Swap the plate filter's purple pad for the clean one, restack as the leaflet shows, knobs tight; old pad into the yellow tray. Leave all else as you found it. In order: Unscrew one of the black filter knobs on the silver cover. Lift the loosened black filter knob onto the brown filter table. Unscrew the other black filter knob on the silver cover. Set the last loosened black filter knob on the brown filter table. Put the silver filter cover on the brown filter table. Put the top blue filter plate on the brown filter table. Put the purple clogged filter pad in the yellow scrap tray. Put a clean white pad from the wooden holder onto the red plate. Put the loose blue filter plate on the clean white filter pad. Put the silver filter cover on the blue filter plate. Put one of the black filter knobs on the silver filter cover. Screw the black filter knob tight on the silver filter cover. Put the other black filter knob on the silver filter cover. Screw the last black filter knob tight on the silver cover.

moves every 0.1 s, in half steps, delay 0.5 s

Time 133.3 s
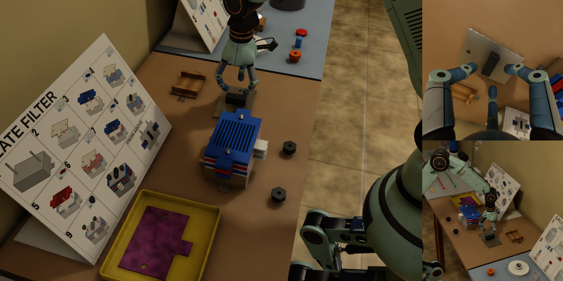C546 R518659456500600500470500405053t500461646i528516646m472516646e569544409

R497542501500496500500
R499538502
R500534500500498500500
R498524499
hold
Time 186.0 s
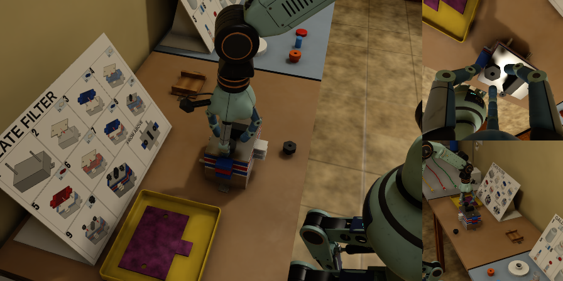C546 R511641387500600500523500597048t500467646i528516646m472516646e582531384

R584502550503396499500
R581508546503396499500
R569528538503416497500
R549554528501446496500
R527578518501470498500
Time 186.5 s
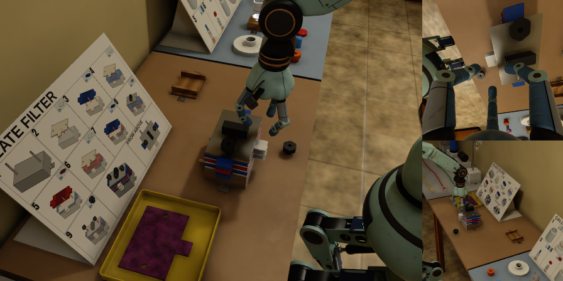C546 R531638399499600499443500582050t500467646i529517646m471516646e600527383

R510588508
R502574501
R500552500
R500526500
hold
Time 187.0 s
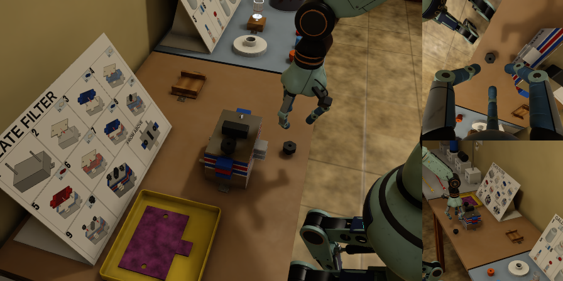C546 R549647409499600499402500521050t500467646i529517646m471517646e607525379

hold
R502516501
R501530503500498500500
R501536503
R502534501
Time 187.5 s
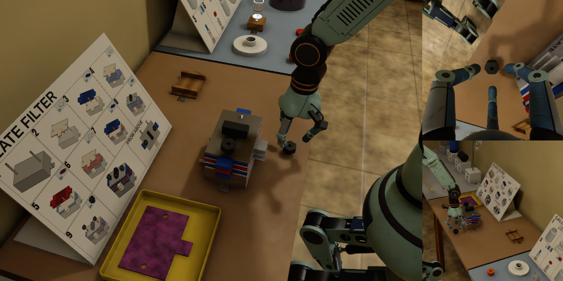C546 R550662410500600500402500520050t500467646i529517646m471517646e594528385

R500530500
R500524500
R500514500500498500500
hold
hold
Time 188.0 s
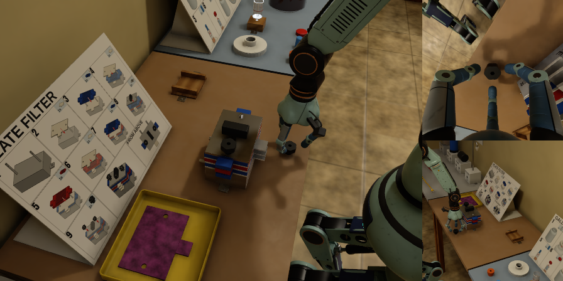C546 R550668410500600500402500519050t500467646i529517646m471517646e589530388

Rt500504500i496498500m504498500
hold
Rt500504500i496498500
Rt500504500i496498500m503498500
Rt500504500i496498500m503498500
Rt500504500i496498500m503498500
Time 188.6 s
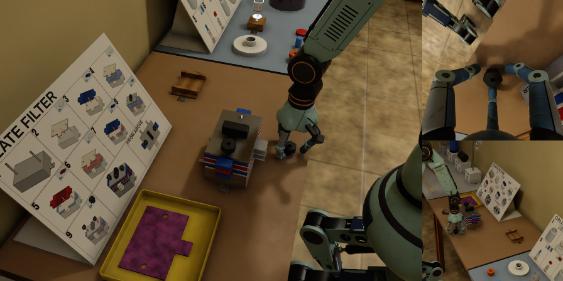C546 R550672410500600500402500518050t500467646i529517646m471517646e584532391

Rt500504500i496498500m503498500
Rt500504500i496497500m503498500
Rt500504500i496497500m503498500
Rt500501499i498498499m501499499
Rt500505497i493496496m507496497
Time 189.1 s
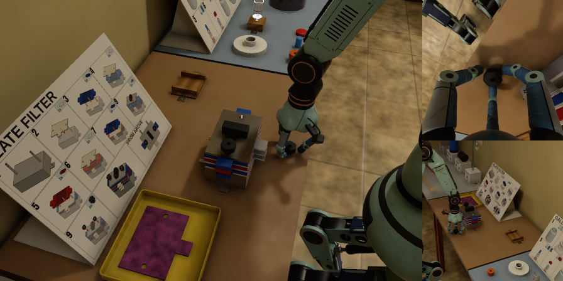C546 R550672410500600500402500518038t500473646i523514646m476514646e584532391

Rt500509496i488493494m512493495
R500498500t500511496i487492493m513493494
R500486500
R500474500i487493494
R500472500
R500476500
